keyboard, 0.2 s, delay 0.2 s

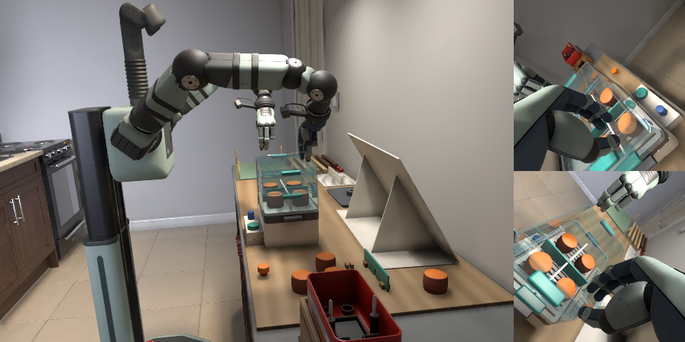R 117 202 980, -3 100 -1, -9 1 100, 17, tips 13 25 104, 20 54 105, 5 54 105, -8 33 55. L 9 202 1182, -3 100 1, -9 -1 100, 15, tips 13 -26 104, 20 -53 105, 6 -54 105, -8 -34 55. Base. Camera 462, -1 23 97, 100 6 0

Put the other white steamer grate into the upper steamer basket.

R> a1 L> a1 B -4 17 -4.9
